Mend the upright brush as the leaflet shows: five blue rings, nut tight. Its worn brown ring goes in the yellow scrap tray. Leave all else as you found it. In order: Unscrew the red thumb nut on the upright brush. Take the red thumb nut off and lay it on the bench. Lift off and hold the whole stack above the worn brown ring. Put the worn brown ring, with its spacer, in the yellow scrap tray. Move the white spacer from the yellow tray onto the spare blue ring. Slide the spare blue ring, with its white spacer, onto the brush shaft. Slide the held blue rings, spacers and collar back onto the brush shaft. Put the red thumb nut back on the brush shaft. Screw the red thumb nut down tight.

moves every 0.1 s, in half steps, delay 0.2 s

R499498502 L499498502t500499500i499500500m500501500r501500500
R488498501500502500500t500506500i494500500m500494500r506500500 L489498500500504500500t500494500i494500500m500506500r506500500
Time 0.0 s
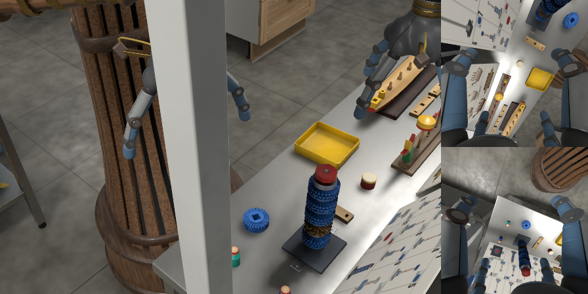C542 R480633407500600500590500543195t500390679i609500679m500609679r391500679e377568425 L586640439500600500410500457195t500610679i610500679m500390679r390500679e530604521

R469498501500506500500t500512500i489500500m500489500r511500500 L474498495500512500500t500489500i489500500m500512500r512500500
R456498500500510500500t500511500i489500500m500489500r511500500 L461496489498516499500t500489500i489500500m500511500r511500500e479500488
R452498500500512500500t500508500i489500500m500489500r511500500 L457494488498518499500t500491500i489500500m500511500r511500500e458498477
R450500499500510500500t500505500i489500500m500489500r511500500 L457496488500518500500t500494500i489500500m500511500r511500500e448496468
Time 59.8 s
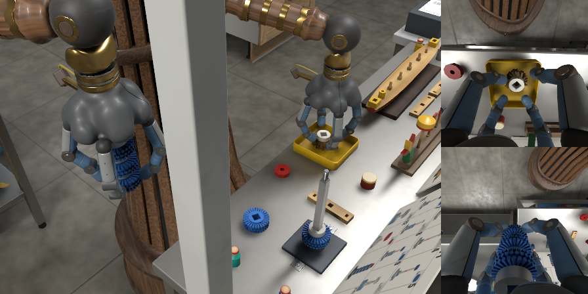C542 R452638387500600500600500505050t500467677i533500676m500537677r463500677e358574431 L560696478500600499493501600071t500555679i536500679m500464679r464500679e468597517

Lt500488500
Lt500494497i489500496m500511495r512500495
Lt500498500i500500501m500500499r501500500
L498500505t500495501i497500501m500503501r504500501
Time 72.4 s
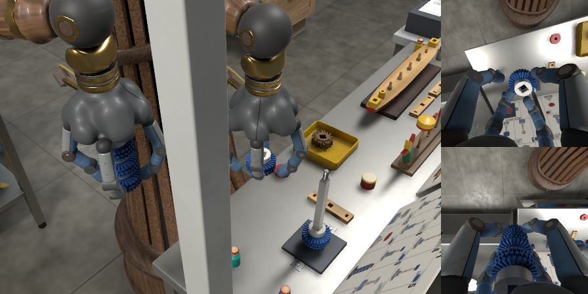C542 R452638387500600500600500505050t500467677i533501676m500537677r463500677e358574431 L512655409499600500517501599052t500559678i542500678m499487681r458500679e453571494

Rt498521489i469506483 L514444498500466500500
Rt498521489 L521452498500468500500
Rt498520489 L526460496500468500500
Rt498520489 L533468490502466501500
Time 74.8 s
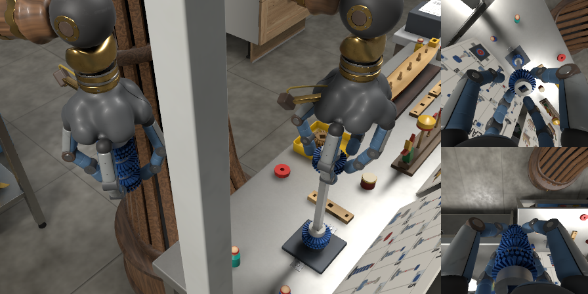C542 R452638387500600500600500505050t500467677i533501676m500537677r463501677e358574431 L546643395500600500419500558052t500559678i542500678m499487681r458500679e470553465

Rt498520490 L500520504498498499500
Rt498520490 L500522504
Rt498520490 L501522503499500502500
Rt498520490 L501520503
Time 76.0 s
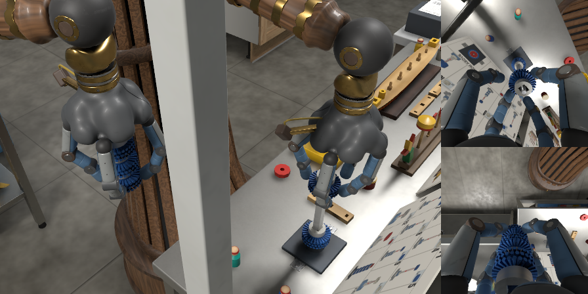C542 R452637387500600500600500505050t500467677i533501676m500537677r463501677e358574431 L546658396500600500418500558052t500559678i542500678m499487680r458500679e474560466

Rt498520490 L505532509475500517500
Rt498520490i470505484 L505534509471500520500
Rt498520490 L505534509471500520500
Rt498520490 L505534509471500520500
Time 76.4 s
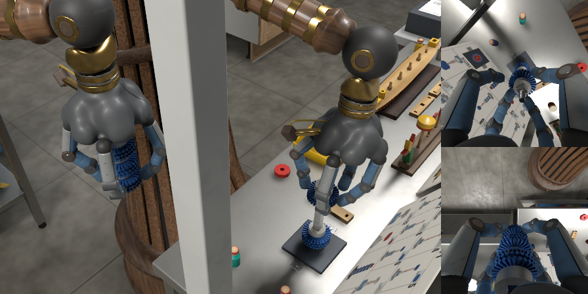C542 R452637387500600500600500505050t500467677i533501676m500537677r463501677e358574431 L546666396488598483418500558052t500559678i542500678m499487680r458500679e475563467

Rt498520490 L505534509471500520500
Rt498520490 L506534507474500519500e537520495
Rt498520490 L506536507478500514500e537520495
Rt498520490 L502540505488500508500
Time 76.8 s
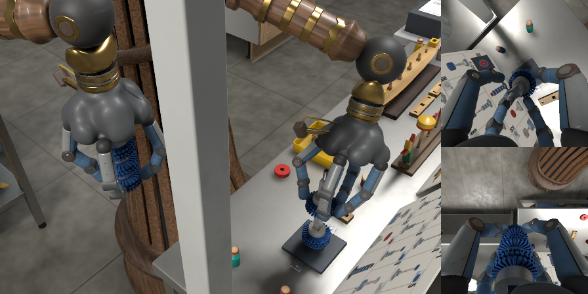C542 R452638387500600500600500505051t500467677i533501676m500537677r463501677e358574431 L546673396476591466418500558052t500559678i542500678m499487680r458500679e479567468

Rt498520490 L502542505
Rt498520490 L501538503
Rt498520490 L501532503
Rt498520490 L502522505
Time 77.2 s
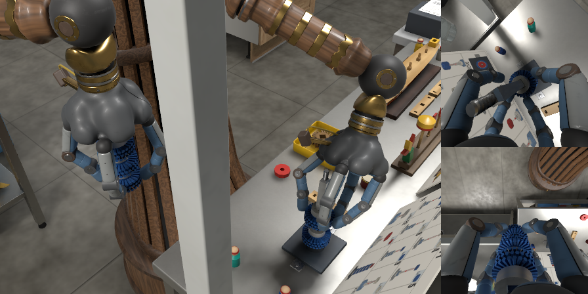C542 R452638387500600500600500504051t500467677i533501676m500537677r463501677e358574431 L546682396471587459418500557052t500560678i542500678m499488680r458500679e485571468

Rt498520490 L503512503
Rt498520490 L501504503
Rt498520490
Rt498520490
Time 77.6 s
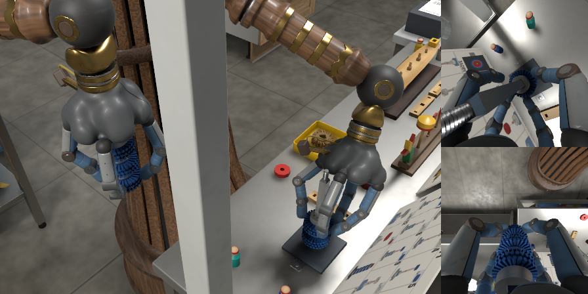C542 R452638387500600500600500505051t500467677i533501676m500537677r463501677e358574431 L546686396471587459418500557052t500560678i542500678m500488680r458500679e487574469

Rt498520490
Rt498520490 Lt500517500m500492501
Rt498520490 Lt500526499
Rt498520490 Lt500527498m500492501
Rt498520490 Lt500504500m500492500
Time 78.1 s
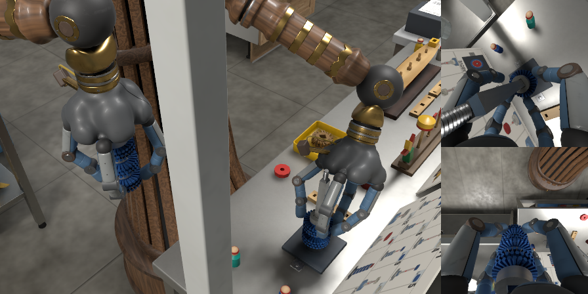C542 R452638387500600500600500505051t500467677i533501676m500537677r463501677e358574431 L546686396472587459418500557062t500568678i542500678m500486680r458500679e487574469

Rt498520490 Lt500490501m500492500
Rt498520490 Lt500488502m500495499
Rt498520490 Lt500493501m500498499
Rt498520490 Lt500497501
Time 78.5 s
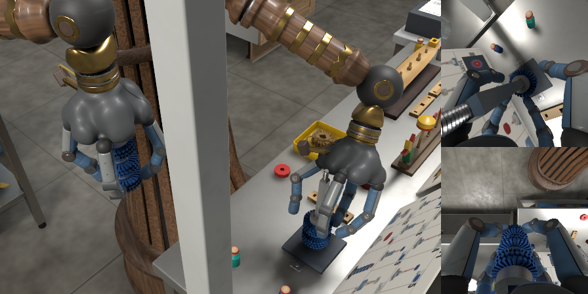C542 R452637387500600500600500505051t500467677i533501676m500537677r463501677e358574431 L546686396471587459418500557081t500577678i542500678m500476680r458500679e487574469

Rt498520490
Rt498520490
Rt498520490
Rt498520490
Rt498520490
Rt498520490 L501488503
Rt498520490 L501466503499502502500
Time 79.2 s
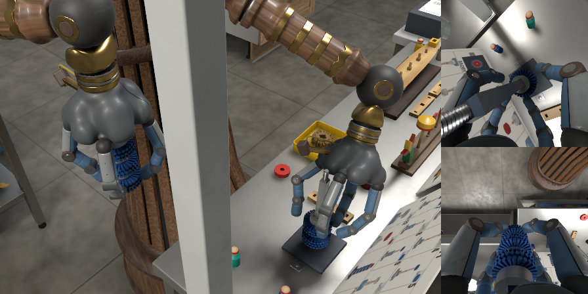C542 R452638387500600500600500505051t500467677i533501676m500537677r463501677e358574431 L546686396471587459418500557077t500572679i542500678m500475679r458500679e487574469

Rt498520490 L501448503e489476486
Rt498520490 L501436503e482470486
Rt498520490 L499430502507500494500e474466489
Rt498520490 L498428499519500487500e467462490
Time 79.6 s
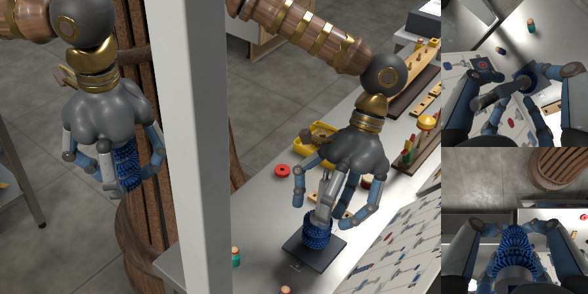C542 R452638387500600500600500505051t500467677i533501676m500537677r463501677e358574431 L546678396471586459419500558077t500572679i542500678m500475679r458500679e485571468

Rt498520490 L497428497525502483500e467460490
Rt498520490 L497428497528502482500
Rt498520490 L497428497529500480500
Rt498520490 L497428497529500478500
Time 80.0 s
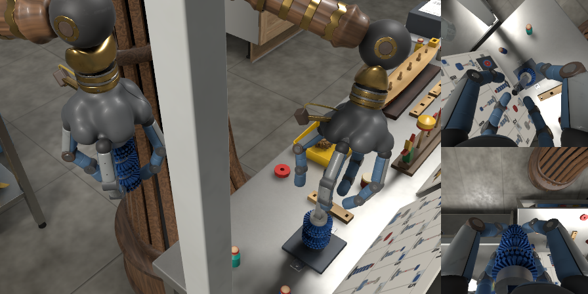C542 R452638387500600500600500505051t500467677i533501676m500537677r463501677e358574432 L546663396479594471419500559077t500572679i542500678m500475679r458500679e477563466

Rt498520490 L497428497529500478500
Rt498520490 L497428497529500480500e490468487
Rt498520490 L499436502522498486500e495472487
Rt498520490 L501452507512494492500e495478491
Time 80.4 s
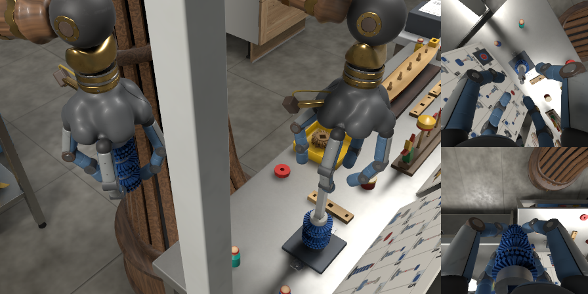C542 R452638387500600500600500505051t500467677i533501676m500537677r463501677e358574431 L546647396495600492419500558077t500572679i542500678m500475679r458500679e471556466

Rt498520490r544509472 L500470520503486497500
Rt498520490 L497484536500476500500
Rt498520490 L495496546500470500500
Rt498519490r544508472 L496498549500468500500
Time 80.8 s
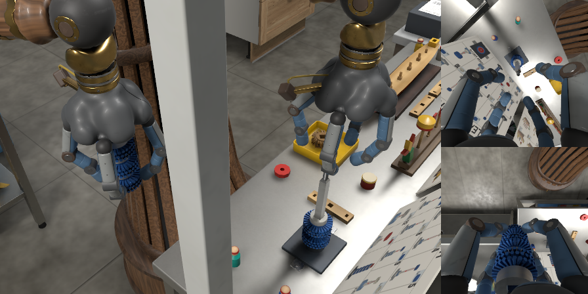C542 R452638387500600500600500505051t500467677i533501676m500537677r463501677e358574431 L546638398500600499414500551077t500572679i542500678m500475679r458500679e467551465

Rt498519490 L495498550502466501500
Rt498519490 L495496550502466501500
Rt498520490 L493498550500466500500e478486510
Rt498520490 L493498550500466500500
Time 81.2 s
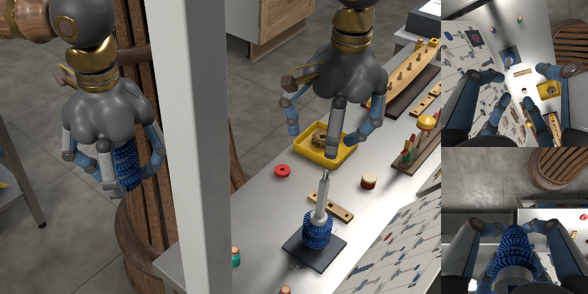C542 R452637387500600500600500505051t500467676i533501676m500537677r463501677e358574431 L544638410500600499403500525077t500572679i542500678m500475679r458500679e460550470

Rt498519490 L492498551502466501500
Rt498519490 L492496551502466501500
Rt498519490 L491498549502466501500
Rt498519490 L492500547502466501500
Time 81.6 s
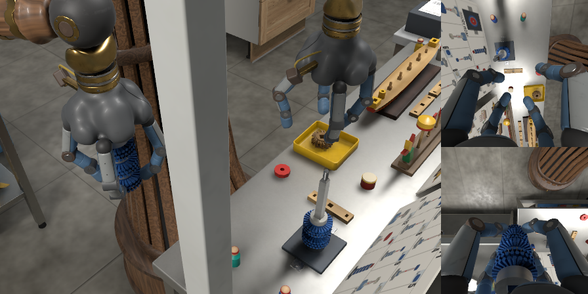C542 R452638387500600500600500505051t500467676i533501676m500537677r463501677e358574431 L543638420500600499400500502077t500572679i542500678m500475679r458500679e456547472

Rt498519490 L493506545501466498500
Rt498519490 L492512542501466498500
Rt498519490 L492518538500468500500
Rt498519490 L494524532502466501500
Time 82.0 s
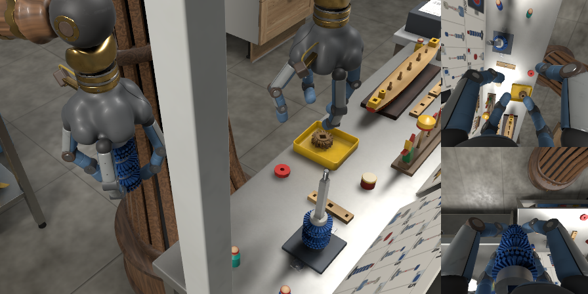C542 R452638387500600500600500505051t500467676i533501676m500537677r463501677e358574431 L541638429500600499403500475077t500572679i542500678m500475679r458500679e451545476

R514498504t498519490 L493530530502466501500e497490497
R534498507t498519490 L495532526500466500500
R557498510t498519490 L493534525500466500500
R577498514t498519490 L493536525500466500500
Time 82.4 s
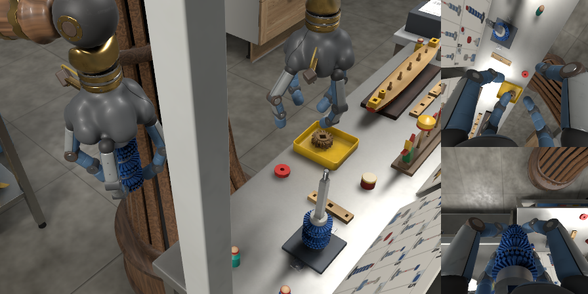C542 R455638388500600500600500504051t500467676i533501676m500537677r463501677e361575430 L539645436500600499415500448077t500572679i542500678m500475679r458500679e448543477

R587500517t498519490i471505484 L493536525500466500500
R589500516t498519490 L492536523500468500500
R589500516498500499500t498519490 L491536525500468500500
R588500515t498519490e572502471 L491536525500466500500
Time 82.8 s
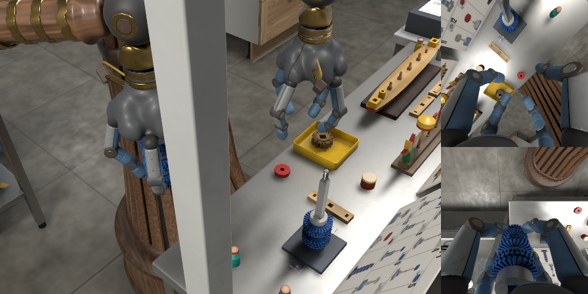C542 R471638390500600501600500505051t500467676i534501676m500537677r463501677e371577424 L537653441500600500429500429077t500572679i542500678m500475679r458500679e448543477

R585500516t498519490e572498471 L489534524498466499500
R585500516t498519490e575498474 L489534524498466499500
R588500515t498519490e577500480 L489536524500466500500
R589498516t498519490e579496480 L491536525500466500500
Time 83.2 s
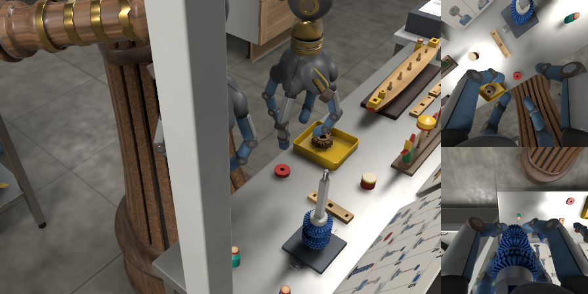C542 R490639392499600501600501504051t500467676i534501676m500537677r463501677e388578418 L535661445501600499450500413077t500572679i542500678m500475679r458500679e448543478

R588500515t498519490e578494482 L491534525500466500500
R588500515t498519490e579492485 L489532524500468500500
R588498515t498519490e580490487 L488534523500468500500
R586498514t498519490e581488490 L488534523500468500500
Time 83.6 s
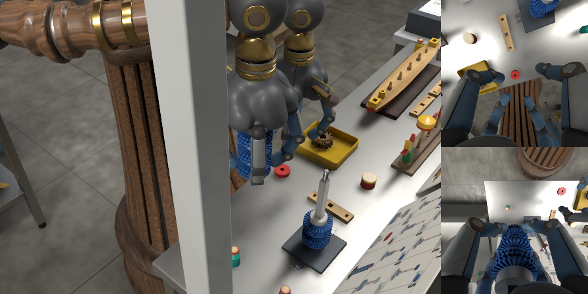C542 R510640395499600501600501504051t500467676i534501676m500537677r463501677e406577413 L533669450501600500475500403077t500572679i542500678m500475679r458500679e448542477

R586500514t498519490e579486494 L489528519500472500500
R588500515t498519490e580484496 L493520515500478500500
R578498513t498519490e573484498 L498512510500486500500
R561498512t498519490e557486499
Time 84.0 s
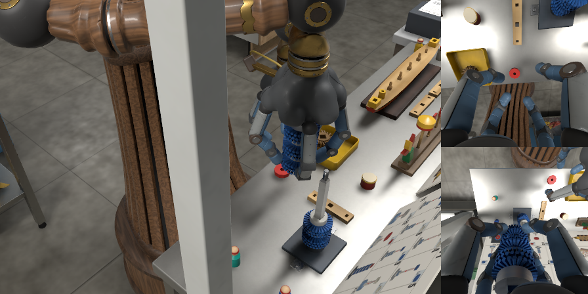C542 R529640398499600501600501504051t500467676i534501676m500537677r463501677e424575411 L530676454501600500498500400077t500572679i542500678m500475679r458500679e450542475

R538496508t498519490 L498498504
R515496505t498519490
Rt498519490
Rt498519490
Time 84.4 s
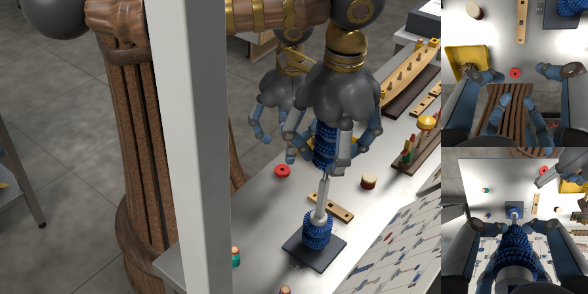C542 R541640400500600500600500504051t500467676i534501676m500537677r463501677e437572411 L530677455500600500502500400077t500572679i542500678m500475679r458500679e450542475

Rt498519490 L501500503
Rt498519490
Rt498519490
Rt498519490 L503500503
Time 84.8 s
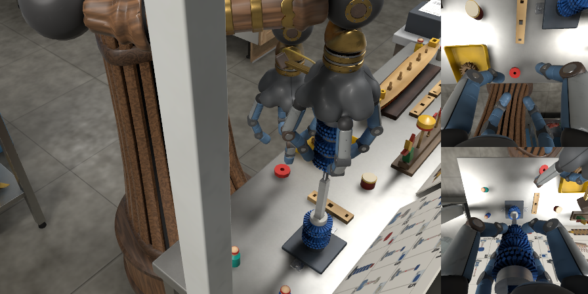C542 R541640399500600500600500504051t500467676i534501676m500537677r463501677e437572411 L530677455501600500502500400077t500572679i542500678m500475679r458500679e450542475

Rt498519490
Rt498519490i471506484 L501500503
Rt498519490
Rt498519490
R501500503t498519490 L501502503t500497500i498500501m500487500r503500500
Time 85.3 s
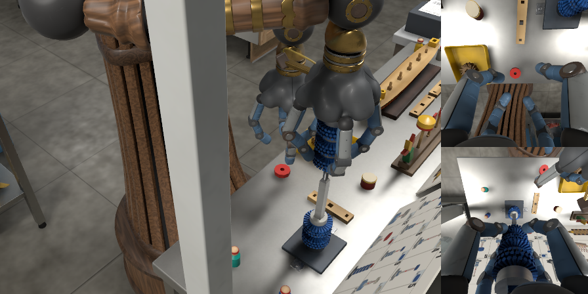C542 R541640399500600500600500504051t500467676i534501676m500537677r463501677e437572411 L530678455501600500502500400077t500572679i542500678m500475679r458500679e450542475

R501508503t498519490 L499516502t500492500i496500501r504500500e501528513
R501516503499500502500t498519490 L499532502497500501500t500488500i496500500e500552529
R499522502t498519490 L500542504t500488500e508550521
R501524503t498519490 L501544503t500488500e516538507
R501526503t498519490 L501546503t500488500
